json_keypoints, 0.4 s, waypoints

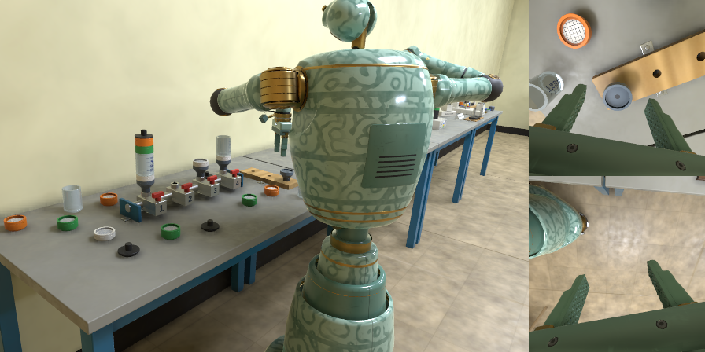R 318 -400 318, 0 0 -100, 74 -68 0, 73. L 475 38 148, -2 1 -100, 99 -11 -2, 73. Base. Camera -957 713 542, 88 -38 -30, -38 -92 5
{"right": {"points": [318.3, -399.6, 438.0, 283.5, -368.4, 318.0, 352.2, -431.4, 318.0]}, "left": {"points": [477.0, 37.6, 267.9, 521.4, 33.2, 147.1, 428.7, 43.8, 148.7]}, "base": [0.0, 0.0, 0.000]}

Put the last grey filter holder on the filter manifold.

{"right": {"points": [318.3, -399.6, 437.9, 283.6, -368.3, 318.0, 352.2, -431.2, 317.8]}, "left": {"points": [479.3, -1.8, 214.5, 523.8, -13.1, 94.2, 432.8, 7.9, 94.8]}}
